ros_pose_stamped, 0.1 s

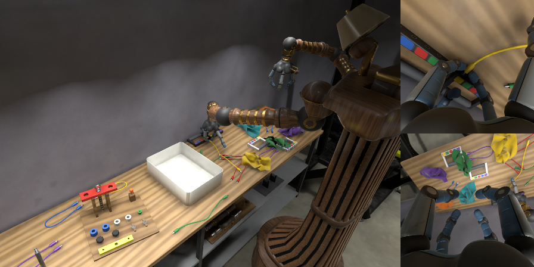R 561 -131 484, 5 -6 -100, 79 61 1, 60, tips 0 -40 179, 40 0 179, 0 39 179, -39 0 179. L 817 225 24, 0 0 -100, -99 -14 0, 162, tips 0 147 155, 18 1 179, 0 -34 132, -18 0 179. Base. Camera -479 1331 1170, 66 -52 -54, -59 -81 5
right_pose: {position: {x: 0.5613, y: -0.1311, z: 0.4835}, orientation: {x: 0.440, y: 0.897, z: -0.014, w: 0.036}}
right_gripper: {position: 0.0597}
right_thumb: {thumb_x: 0.0000, thumb_y: -0.0399, thumb_z: 0.1788}
right_index: {index_x: 0.0397, index_y: 0.0002, index_z: 0.1786}
right_middle: {middle_x: -0.0002, middle_y: 0.0394, middle_z: 0.1787}
right_ring: {ring_x: -0.0394, ring_y: 0.0003, ring_z: 0.1789}
left_pose: {position: {x: 0.8174, y: 0.2255, z: 0.0236}, orientation: {x: 0.755, y: -0.655, z: -0.002, w: 0.000}}
left_gripper: {position: 0.1621}
left_thumb: {thumb_x: 0.0000, thumb_y: 0.1475, thumb_z: 0.1552}
left_index: {index_x: 0.0176, index_y: 0.0006, index_z: 0.1792}
left_middle: {middle_x: 0.0001, middle_y: -0.0342, middle_z: 0.1323}
left_ring: {ring_x: -0.0177, ring_y: 0.0000, ring_z: 0.1789}
base: {forward: 0.0000, left: 0.0000, turn_left: 0.000}

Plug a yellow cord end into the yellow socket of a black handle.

right_pose: {position: {x: 0.5610, y: -0.1311, z: 0.4835}, orientation: {x: 0.440, y: 0.897, z: -0.015, w: 0.037}}
right_gripper: {position: 0.0599}
right_thumb: {thumb_x: 0.0000, thumb_y: -0.0404, thumb_z: 0.1785}
right_index: {index_x: 0.0396, index_y: 0.0002, index_z: 0.1786}
right_middle: {middle_x: -0.0003, middle_y: 0.0391, middle_z: 0.1779}
right_ring: {ring_x: -0.0397, ring_y: 0.0003, ring_z: 0.1790}
left_pose: {position: {x: 0.8148, y: 0.2251, z: 0.0235}, orientation: {x: 0.755, y: -0.655, z: -0.002, w: 0.000}}
left_gripper: {position: 0.1620}
left_thumb: {thumb_x: 0.0000, thumb_y: 0.1483, thumb_z: 0.1544}
left_index: {index_x: 0.0172, index_y: 0.0008, index_z: 0.1790}
left_middle: {middle_x: 0.0001, middle_y: -0.0343, middle_z: 0.1322}
left_ring: {ring_x: -0.0174, ring_y: -0.0002, ring_z: 0.1789}
base: {forward: 0.0001, left: 0.0000, turn_left: 0.000}
